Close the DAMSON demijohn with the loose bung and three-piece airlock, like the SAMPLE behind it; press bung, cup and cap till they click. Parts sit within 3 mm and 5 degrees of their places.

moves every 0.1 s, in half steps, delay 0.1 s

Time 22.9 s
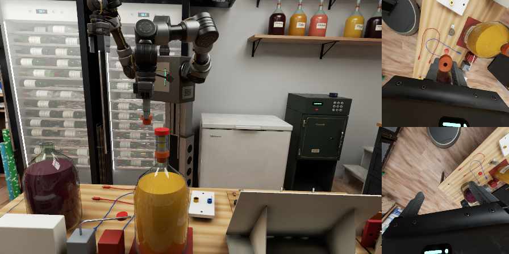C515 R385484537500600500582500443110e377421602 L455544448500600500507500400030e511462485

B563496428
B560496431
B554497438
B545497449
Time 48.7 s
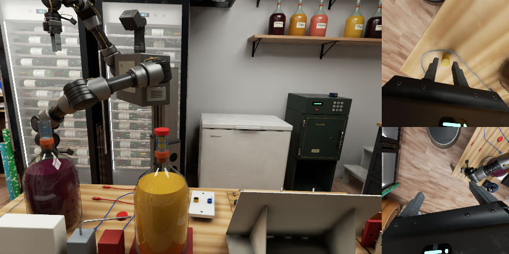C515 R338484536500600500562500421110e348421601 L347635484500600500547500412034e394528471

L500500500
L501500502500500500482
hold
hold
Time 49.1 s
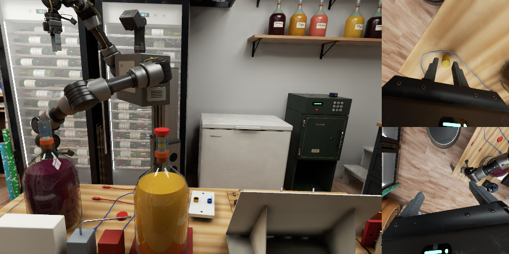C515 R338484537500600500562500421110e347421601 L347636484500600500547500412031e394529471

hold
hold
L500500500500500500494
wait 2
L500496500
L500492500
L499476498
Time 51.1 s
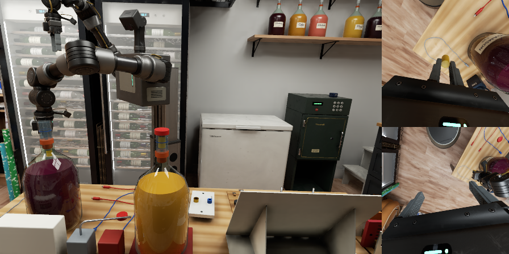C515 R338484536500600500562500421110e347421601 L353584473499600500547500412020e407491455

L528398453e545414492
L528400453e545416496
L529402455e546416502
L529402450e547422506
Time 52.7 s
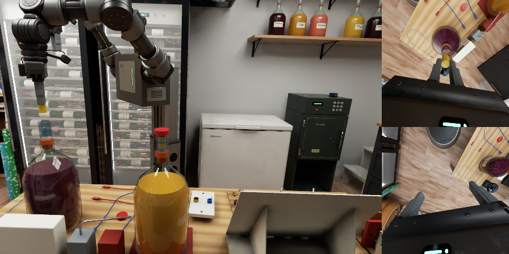C515 R338484536500600500562500421110e347421601 L380531431500600501547500412020e438454452

hold
L501500502
hold
hold
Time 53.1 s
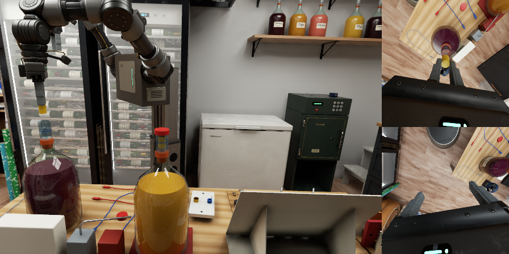C515 R338484537500600500562500421110e347421601 L380532431500600500547500412020e439454452

hold
L500510500
L502522499e500506496
L501534497
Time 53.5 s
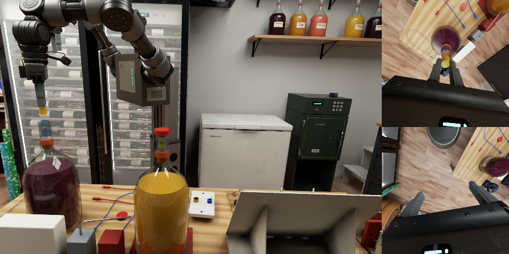C515 R338484537500600500562500421110e347421601 L380533431500600500547500412020e439455452

L501540497
L500542500
L500538500
L500528500
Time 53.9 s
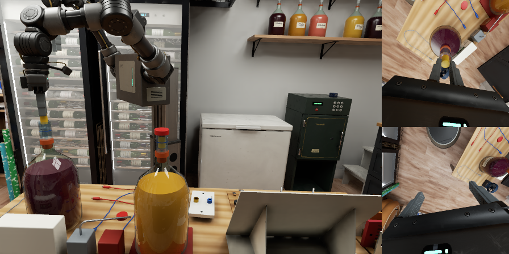C515 R338484536500600500562500421110e347421601 L381541430500600500547500412020e439459449

L501518502500500500512
L501508502
hold
L500500500
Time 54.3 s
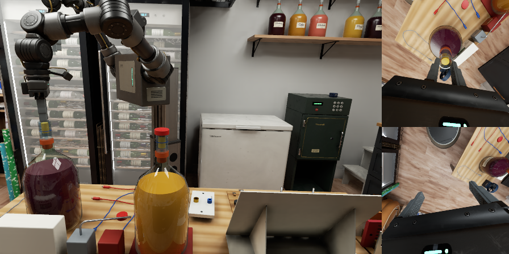C515 R338484536500600500562500421110e347421601 L381545430500600500547500412032e439461448

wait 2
L500496500
L501492502
L510484502
L522476505500500500503
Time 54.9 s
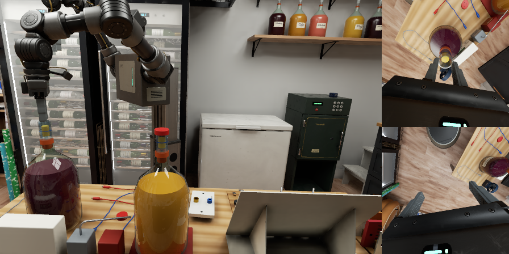C515 R338484536500600500562500421110e347421601 L381544430500600500547500412032e439461448

L541476507
L561486511500500500508e563486492
L578510513
L587534514500500500506
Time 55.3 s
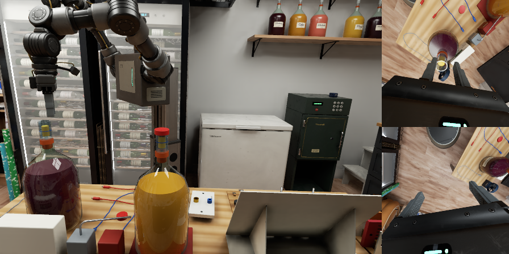C515 R338484536500600500562500421110e347421601 L388540432500600500547500412040e447458447

L584558513
L577576512500500500506
L565590511e556550477
L561596511502500499506e545558478
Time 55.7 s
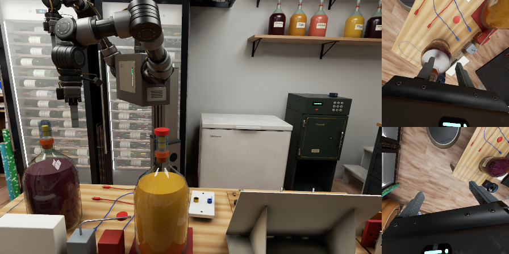C515 R338484536500600500562500421110e347421601 L406551435500600500547500412052e465465442

L556598511e541568478
L554598510500500500506e543580479
L554600510e545586483
L553602508e539582488
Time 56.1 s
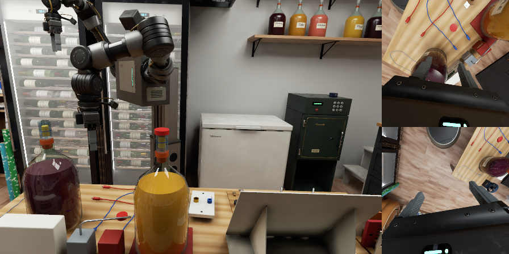C515 R338484537500600500562500421110e347421601 L418572437500600500547500412064e474479438

L550604507e540582492
L546602509e534582497
L545602509e529572499
L542604509500500500503e527566505
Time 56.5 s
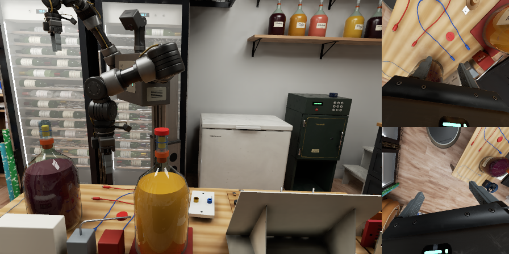C515 R338484536500600500562500421110e347421601 L428594439500600500547500412064e482497436

L537606507e515562504
L531606505
L521598501
L512590503
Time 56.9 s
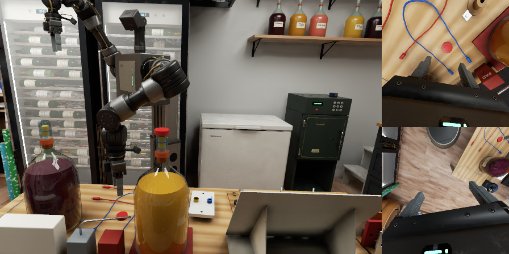C515 R338484536500600500562500421110e347421601 L436616440501600501547500412067e484510436

L505572502
L503552501
L500528500
L500514500
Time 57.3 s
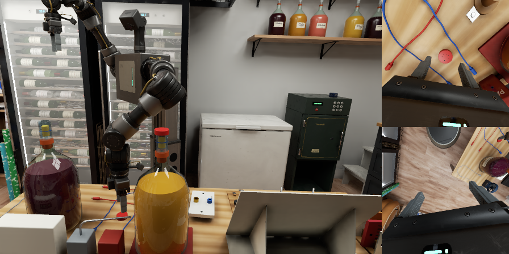C515 R338484536500600500562500421110e347421601 L438632441500600501547500412067e481518437

hold
hold
hold
hold
hold
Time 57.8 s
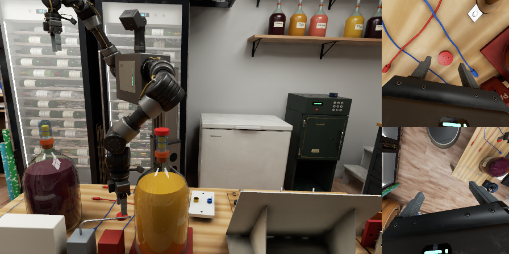C515 R338484536500600500562500421110e347421601 L438634441500600500547500412067e480519437

L500510500500500500494
L498520501500500500488
L499530503
L498536501e480518501
L500530500e485514501
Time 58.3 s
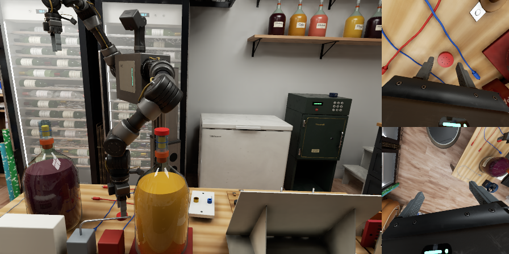C515 R338484536500600500562500421110e347421601 L438638441500600500547500412055e478521437

L500518500e489510501
hold
L500502500
hold
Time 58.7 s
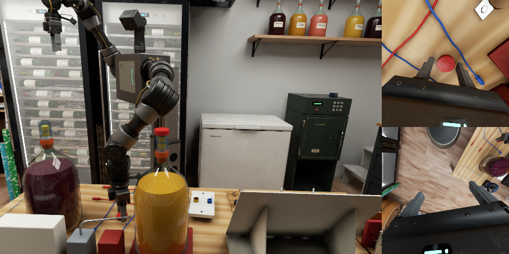C515 R338484536500600500562500421110e347421601 L438642441500600500547500412055e476524437

L500500500498500501460
L500500500500500500460
L500500500500500500460
L500498500500500500460
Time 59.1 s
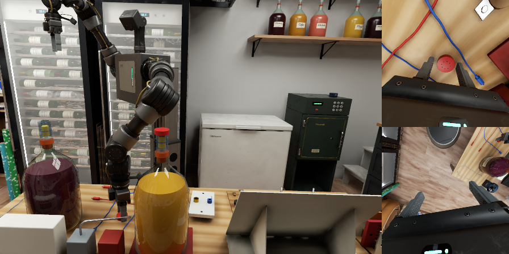C515 R338484536500600500562500421110e347421601 L438642441500600500547500412051e476524437

L501498502500500500490
L500500500500500500490
L500500500500500500490
hold
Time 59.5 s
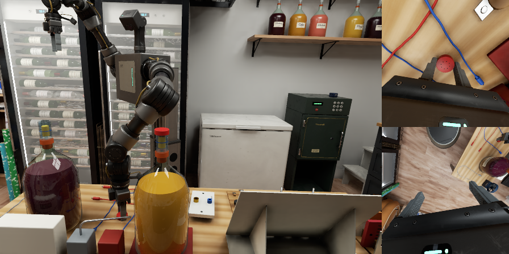C515 R338484536500600500562500421110e347421601 L438642441500600500547500412041e476524437

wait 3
L500498500
L500492500
L498476501
L498460501
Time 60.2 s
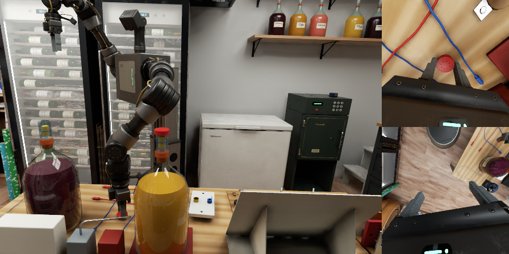C515 R338484536500600500562500421110e347421601 L438641441500600500547500412041e477523437

L498438501
L498418501
L498400501e535446499
L496392500e533442500
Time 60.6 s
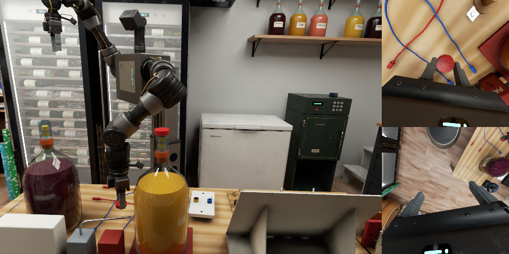C515 R338484536500600500562500421110e347421601 L437627441500600500547500412041e482517437

L491388500
L488390499
L483388497
L479388497
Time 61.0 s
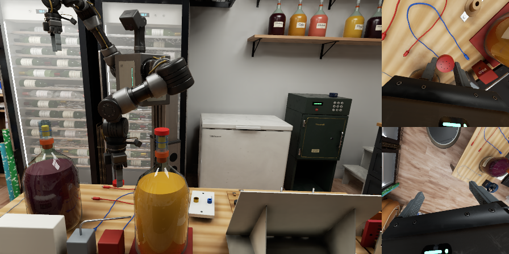C515 R338484536500600500562500421110e347421601 L436603440499600500547500412041e489506437

L474388497e491450500
L470390497e484440499
L462392496e473428500
L457396494e461418503
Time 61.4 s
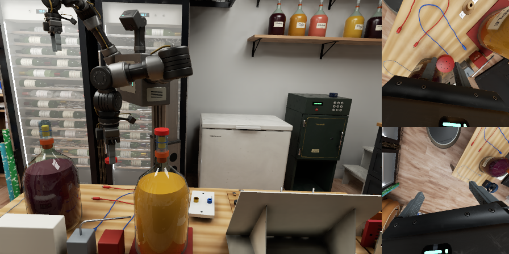C515 R338484536500600500562500421110e348421601 L430580439499600500547500412041e488496438

L447398492e450410507
L440406491e445412511
L430412489e437422513
L423418488e428426517
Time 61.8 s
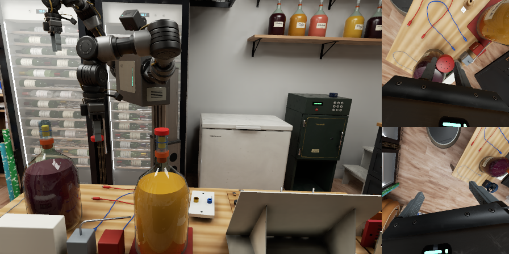C515 R338484536500600500562500421110e347421601 L419560437500600500547500412041e479478439

L416424487e420428523
L413430486e417440525
L409432486e413452527
L409438486e409452533
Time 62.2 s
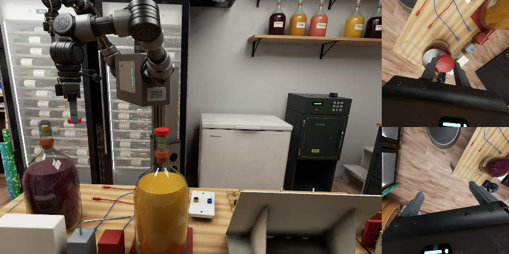C515 R338484536500600500562500421110e347421601 L401544434500600500547500412041e463464443

L414448488e413452540
L426460489
L443474492
L461486492
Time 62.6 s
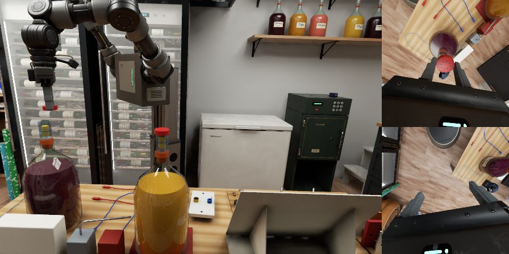C515 R338484537500600500562500421110e347421601 L385534432500600500547500412041e445455450

L479496494
L494502496
L500502500
hold
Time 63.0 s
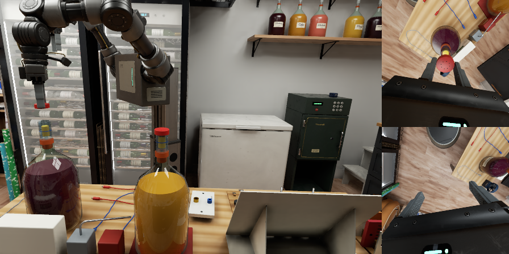C515 R338484536500600500562500421110e347421601 L381533431500600500547500412041e439455452

hold
hold
hold
hold
hold
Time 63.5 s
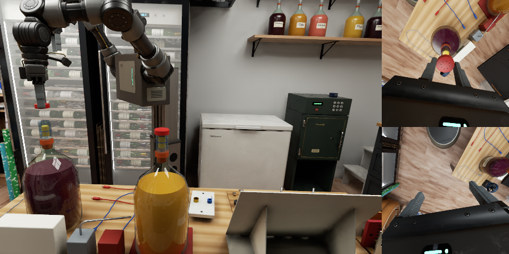C515 R338484536500600500562500421110e347421601 L381533431500600500547500412041e439455452

hold
L500516500
L499534498
L501548497
L501552497
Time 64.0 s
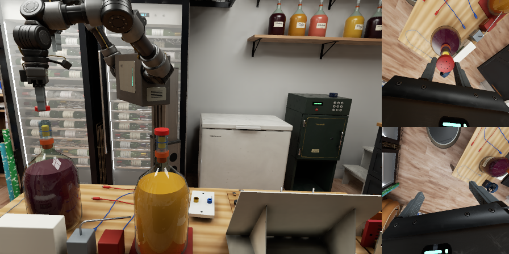C515 R338484537500600500562500421110e347421601 L381537431500600500547500412041e439457451

L502542499
L500524500
L501510502
hold
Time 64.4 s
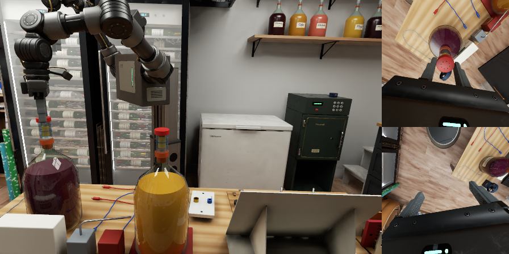C515 R338484536500600500562500421110e347421601 L381545430500600500547500412041e439461448

hold
hold
hold
hold
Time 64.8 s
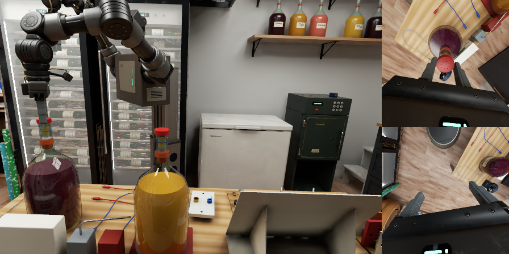C515 R338484536500600500562500421110e347421601 L381546430500600500547500412041e439462448

L501504502
L500512500
L500516500e497502499
L500518500
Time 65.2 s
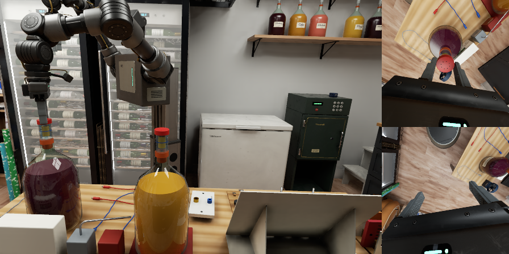C515 R338484537500600500562500421110e347421601 L381546430500600500547500412041e439462447

hold
hold
hold
L500506500
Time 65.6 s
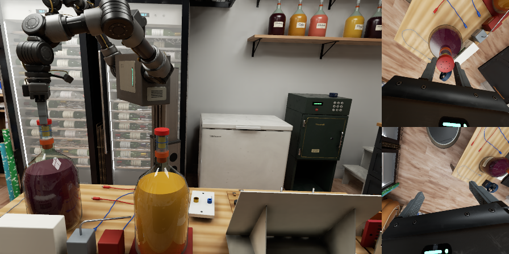C515 R338484537500600500562500421110e347421601 L381547431499600499547500412041e439462448

L501496502
L501494502
hold
hold
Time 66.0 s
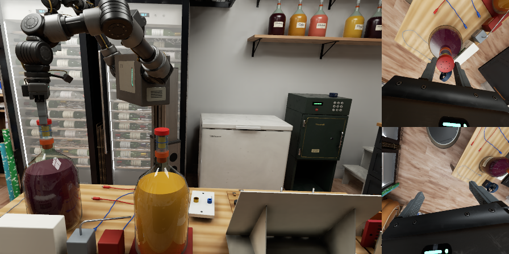C515 R338484536500600500562500421110e347421601 L381547430500600500547500412041e439462448

hold
L501494502500500500517
hold
hold
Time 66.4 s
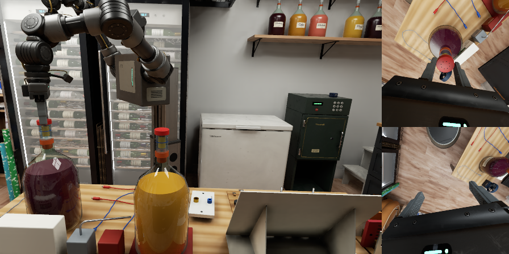C515 R338484536500600500562500421110e347421601 L381547430500600500547500412041e439462448

hold
hold
L500502500
L500498500
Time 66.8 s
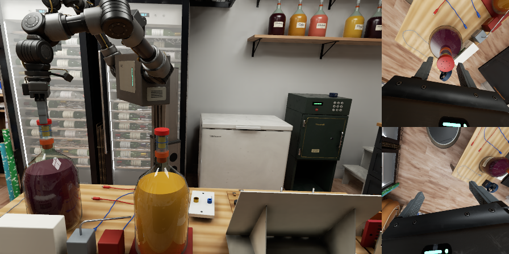C515 R338484537500600500562500421110e347421601 L381546431500600500547500412058e439461448

L500490500
L504472509500500500512
L512450525
L523442551500500500522
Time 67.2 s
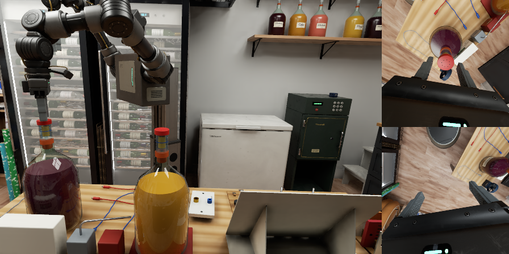C515 R338484536500600500562500421110e347421601 L381542432500600500547500412058e439460448

L537450580e546464509
L543464593e550468507
L542476591e543478506
L532486571
